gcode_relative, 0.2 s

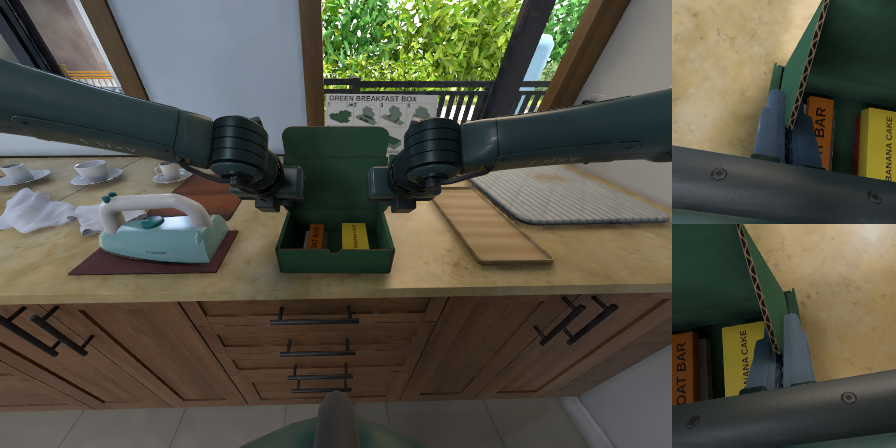R 526 -106 1032, 70 3 -71, 4 -100 0, 2. L 526 110 1033, 70 -2 -71, -4 -100 -1, 2. Base. Head 0 36. Camera 117 0 1267, 81 0 -59, 0 -100 0

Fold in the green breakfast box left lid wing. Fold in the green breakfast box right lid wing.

T1 G91 G1 X-9.7 Y1.4 Z-12.6 A0.4 B-10.3 C-2.3 S0.2
T2 G91 G1 X-9.9 Y-1.6 Z-11.8 A-0.8 B-9.9 C1.7 S0.0
